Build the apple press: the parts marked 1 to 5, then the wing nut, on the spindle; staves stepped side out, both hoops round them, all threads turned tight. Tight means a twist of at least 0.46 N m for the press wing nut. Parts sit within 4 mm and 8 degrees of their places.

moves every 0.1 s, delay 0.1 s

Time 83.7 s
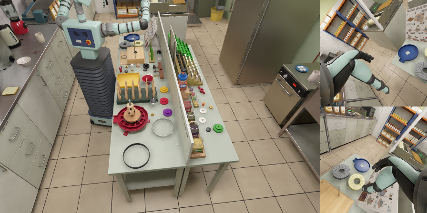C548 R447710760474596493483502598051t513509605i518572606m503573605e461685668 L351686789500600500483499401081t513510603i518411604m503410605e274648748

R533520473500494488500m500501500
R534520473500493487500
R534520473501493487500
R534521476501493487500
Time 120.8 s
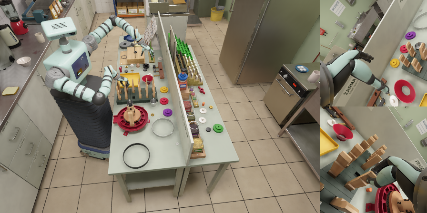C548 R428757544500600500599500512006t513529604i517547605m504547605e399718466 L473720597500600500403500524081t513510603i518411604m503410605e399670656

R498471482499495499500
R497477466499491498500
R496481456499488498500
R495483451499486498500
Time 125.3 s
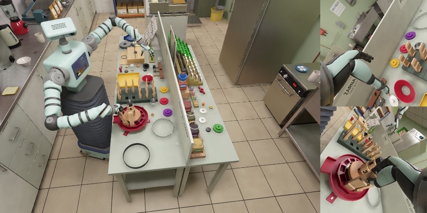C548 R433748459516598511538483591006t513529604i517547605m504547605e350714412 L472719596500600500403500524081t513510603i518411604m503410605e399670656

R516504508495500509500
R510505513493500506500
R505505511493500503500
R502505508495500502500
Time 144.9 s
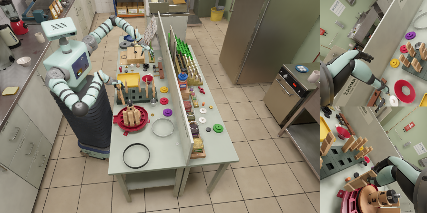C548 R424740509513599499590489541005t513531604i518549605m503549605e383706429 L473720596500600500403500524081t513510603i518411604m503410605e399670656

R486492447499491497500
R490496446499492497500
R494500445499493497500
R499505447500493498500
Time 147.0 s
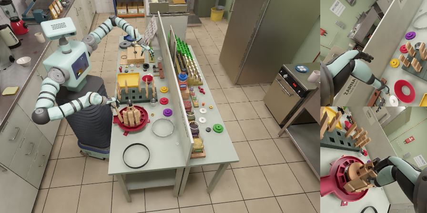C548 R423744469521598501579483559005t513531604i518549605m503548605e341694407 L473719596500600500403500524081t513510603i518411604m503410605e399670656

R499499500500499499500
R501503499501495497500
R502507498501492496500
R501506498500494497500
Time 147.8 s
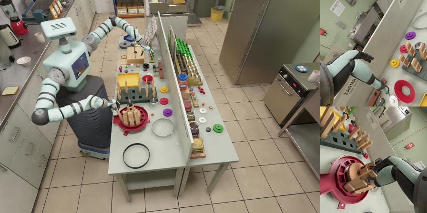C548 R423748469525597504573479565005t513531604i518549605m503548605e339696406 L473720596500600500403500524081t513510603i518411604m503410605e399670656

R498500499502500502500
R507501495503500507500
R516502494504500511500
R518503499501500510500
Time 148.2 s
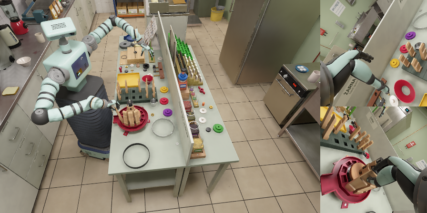C548 R424749468517598507574482565005t513531604i518549605m504548605e344696407 L473719596500600500403500524081t513510603i518411604m503410605e399670656

R515505505497500508500
R510506506495500506500t501512496
R505505505496500504500
R501502503
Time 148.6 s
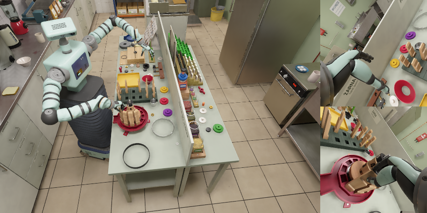C548 R430752469506600504575493565005t513531604i518549605m504548605e351698409 L473720596500600500403500524081t513510603i518411604m503410605e399670656

hold
hold
hold
R500499500t500509497i499494498m500496498
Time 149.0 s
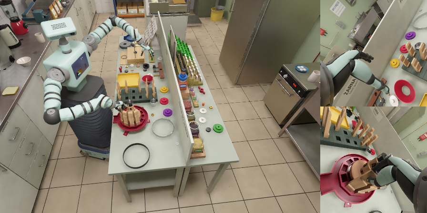C548 R431752469505600503575495565005t513531604i518549605m504548605e353699410 L473719596500600500403500524081t513510603i518411604m503410605e399670656

Rt500503499i500498499m500499499
Rt500499500i500501500m500501500
Rt500499500i500501500m500501500
Rt500498500i500502500m500502500
Rt500498500i500502500m500502500
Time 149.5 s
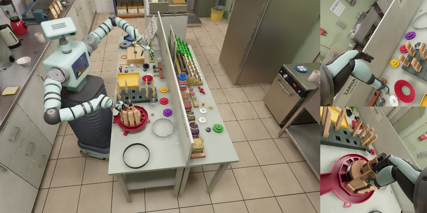C548 R431753469505600503576495565009t513529604i518551605m503550605e353699410 L473720596500600500403500524081t513510603i518411604m503410605e399670656

Rt500498500i500502500m500502500
Rt500498500m500502500
Rm500502500
hold
Rt500499500
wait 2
R498487499t500498500i500502500m500502500
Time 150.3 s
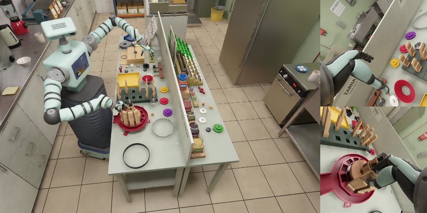C548 R431753469505600503576495565015t513526604i518553605m503553605e353699410 L473719596500600500403500524081t513510603i518411604m503410605e399670656

R497477502t500497500i500503500m500503500
R494476515500503501500t500497500i500503500m500503500
R491481531500506501500
R489489542500508501500
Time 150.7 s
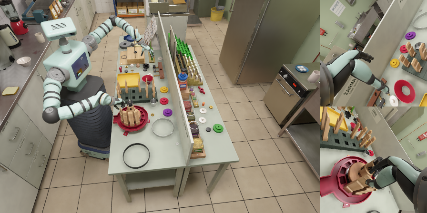C548 R429745474504600502578495563020t512523604i518556605m503556605e355694410 L473719596500600500403500524081t513510603i518411604m503410605e399670656

R488497548500509501500t500499500i500501500
R488501550500511501500
R488501550500513501500
R487501550500513501500
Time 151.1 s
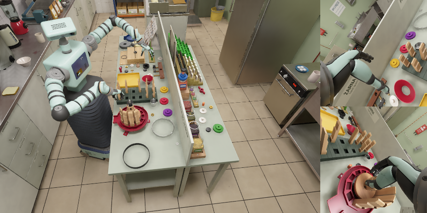C548 R424744494503600501586497550022t512522604i518557605m503556605e370698418 L473720596500600500403500524081t513510603i518411604m503410605e399670656

R487502550500513501500
R486504549500514501500
R486505548501514501500
R485507548501513501500
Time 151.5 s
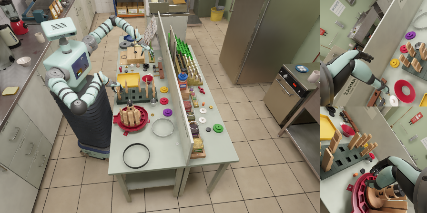C548 R418746516502600500595498532022t512522604i518557605m503556605e390701437 L473720596500600500403500524081t513510603i518411604m503410605e399670656

R485509547500512501500
R486511544500510501500
R487512538501508500500
R490512526501506500500
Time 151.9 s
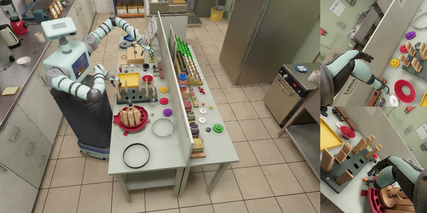C548 R412751536500600499599500516022t512522604i518557605m503556605e402702461 L473720597500600500403500524081t513510603i518411604m503410605e399670656

R493511514500504500500
R496506505
hold
R499499499
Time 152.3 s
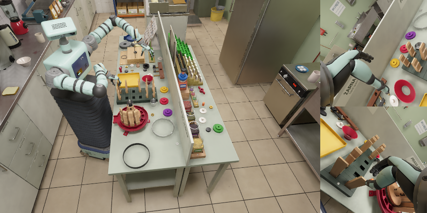C548 R410755542501600499599499511022t512522604i518557605m503556605e403704467 L473720597500600500403500524081t513510603i518411604m503410605e399670656

hold
hold
hold
hold
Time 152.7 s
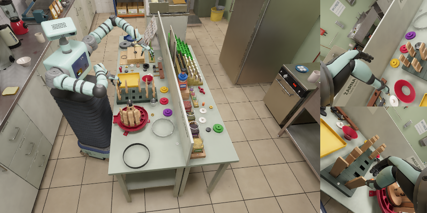C548 R410755542501600500599500511022t512522604i518557605m503556605e403704467 L473720597500600500403500524081t513510603i518411604m503410605e399670656

hold
R498499498
hold
hold
hold
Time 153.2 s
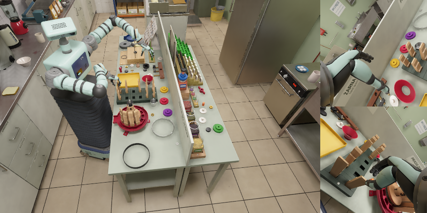C548 R410755542501600500599500511022t512522604i518557605m503556605e403704467 L473720596500600500403500524081t513510603i518411604m503410605e399670656

R498508499
R498518498t500503500i500498500m500497500
R498521498t500505500i500496500m500495500
R498519499i500496500m500495500
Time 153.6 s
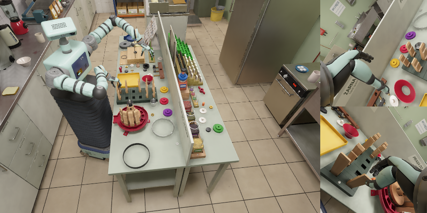C548 R410762542500600499599500511018t512524604i518555605m503554605e402709466 L473720597500600500403500524081t513510603i518411604m503410605e399670656

R498511500t500504500i500496500m500494500
Rt500504500i500496500m500494500
Rt500504500i500496500m500494500
Rt500504500i500495500m500494499
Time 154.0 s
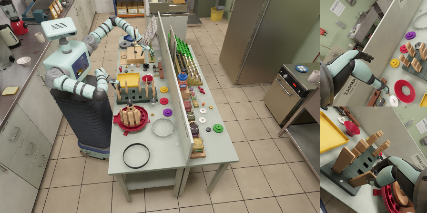C548 R410765542500600500599500511009t513528605i518550605m503548606e402711467 L473720597500600500403500524081t513510603i518411604m503410605e399670656

R499499499t500499500i500495500m500500499
Rt500503499i500499500m500498499
Rt501509497i500497498m500497498
Rt501515495i499495497m501495498
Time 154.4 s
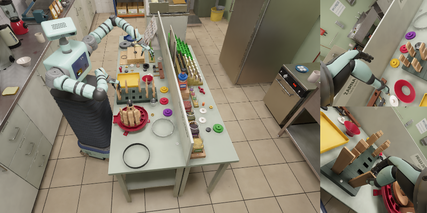C548 R410765542501600500599500511008t513528605i518548606m503547605e401711466 L473720597500600500403500524081t513510603i518411604m503410605e399670656

R499497499500499500500t501515495i499493497m501495498
R499487499m501494498
R499476500501499501500t501513496
R499470499i500492497
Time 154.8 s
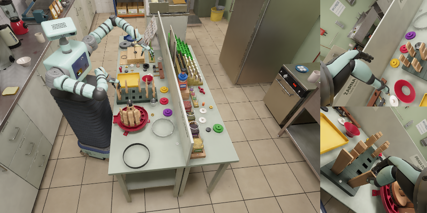C548 R410760542500600500599500512005t513530604i517549605m504547606e402708466 L473720597500600500403500524081t513510603i518411604m503410605e399670656

R502468496500501500500
R514472487499503500500
R526478476499504501500
R533482468499506502500
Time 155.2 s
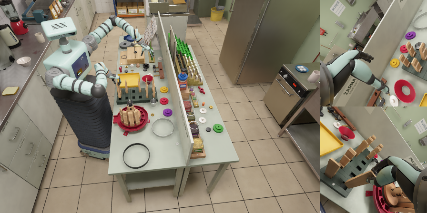C548 R416748537499600499600501509005t513530604i518549605m504547606e402699460 L473720597500600500403500524081t513510603i518411604m503410605e399670656

R536485465499507502500e490494473
R538486466498508502500e491496478
R538486466498509503500
R537486466498509503500
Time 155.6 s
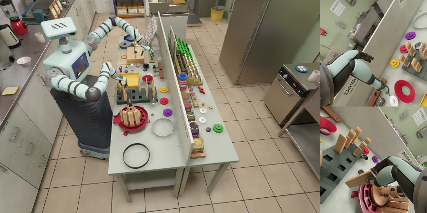C548 R434743522494600497600506497005t513530604i518549605m504547606e398696450 L473720596500600500403500524081t513510603i518411604m503410605e399670656

R537486465498509502500
R536486465498509502500
R536486464498509503500
R536488463499509503500
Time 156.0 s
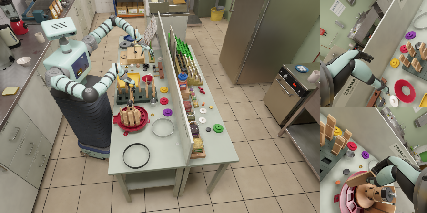C548 R450737507488599496598511483005t513530604i518549605m504547606e397692446 L473720597500600500403500524081t513510603i518411604m503410605e399670656

R535489462499509502500
R534493460498509502500
R532498459498509502500
R529504458499508502500
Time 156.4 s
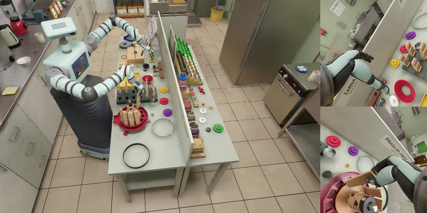C548 R465735492484599496595515471005t513530604i518549605m504547606e397691446 L473720596500600500403500524081t513510603i518411604m503410605e399670656

R524511458499507502500
R514518467499505501500
R505521478499504501500
R499515489
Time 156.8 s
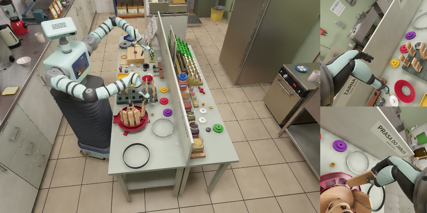C548 R474741476480598497591518462005t513530604i518549605m504547606e397694447 L473720596500600500403500524081t513510603i518411604m503410605e399670656

R496508497
R496502499500501499500
R498499500
hold
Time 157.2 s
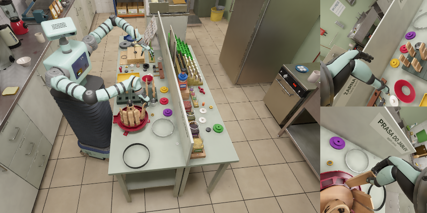C548 R473744475480598497590517460005t513530604i518548605m504547606e397697446 L473720597500600500403500524081t513510603i518411604m503410605e399670656

hold
hold
hold
hold
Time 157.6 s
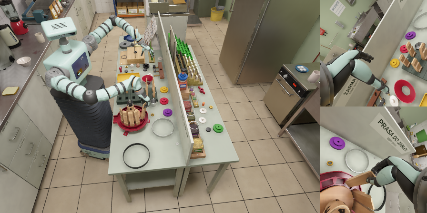C548 R474744475480598497590517460005t513530604i518548605m504547606e397697446 L473720596500600500403500524081t513510603i518411604m503410605e399670656

hold
R497499499499497501500
R496500498499495501500
R496500498499494501500
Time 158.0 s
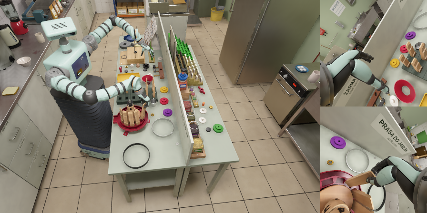C548 R473745475479598495591518464005t513530604i518548605m504547606e396697446 L473720597500600500403500524081t513510603i518411604m503410605e399670656

R495500498499493501500t500513496i500493498m500494497
R495501498499494501500
R496501499499495501500
R497501499
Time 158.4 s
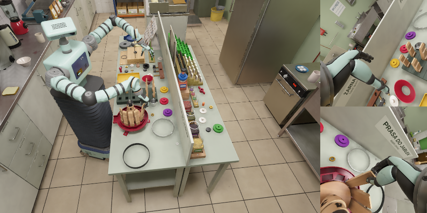C548 R472746474478597492594519472005t513530605i518549605m504547606e395698444 L473720596500600500403500524081t513510603i518411604m503410605e399670656

R498502499
R499503499
R499502500
R501501501
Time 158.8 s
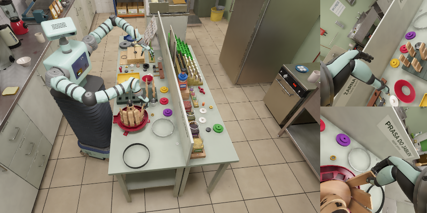C548 R472747474478597491594519472005t513530605i518548605m504547606e395698444 L473720596500600500403500524081t513510603i518411604m503410605e399670656

R503500501
R503499500501500499500
R500499499502500497500
R491501494504500493500
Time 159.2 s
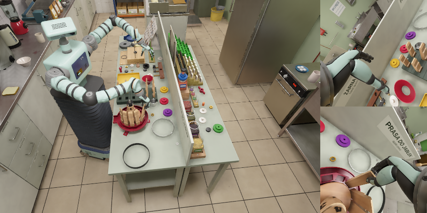C548 R473748474480598493595518473005t513530605i518549605m504547606e396699445 L473720597500600500403500524081t513510603i518411604m503410605e399670656

R483503490506500490500
R480504493503500490500
R482505500499500491500
R487506504498500493500
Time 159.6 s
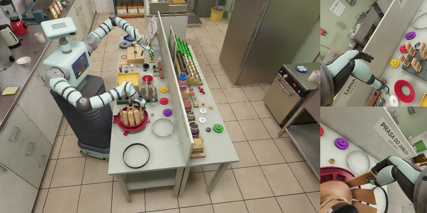C548 R467750472494600496596505473005t513530605i518549605m504547606e387702434 L473719596500600500403500524081t513510603i518411604m503410605e399670656

R491507503498500496500
R495504502499500498500
hold
hold
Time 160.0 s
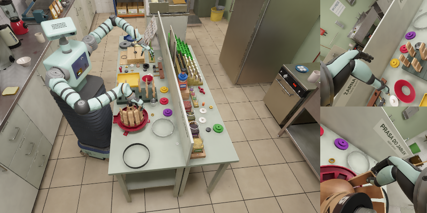C548 R465753473499600495596500473005t513530605i518548605m504547606e386704432 L473720597500600500403500524081t513510603i518411604m503410605e399670656

hold
Rt500507498i500497499m500497499
R499499499t500501500i500499500m500499500
Rt500499500i500501500m500501500
Rt500498500i500502500m500502500
Rt500498500i500503500m500503500
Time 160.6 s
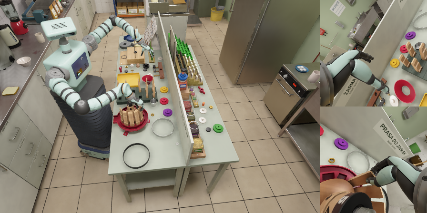C548 R465753473498600495596500473008t513528605i518549606m504548606e386704432 L473720596500600500403500524081t513510603i518411604m503410605e399670656

Rt500498500i500503500m500503500
Rt500497500i500503500m500504500
Rt500498500i500501500
Rm500503499
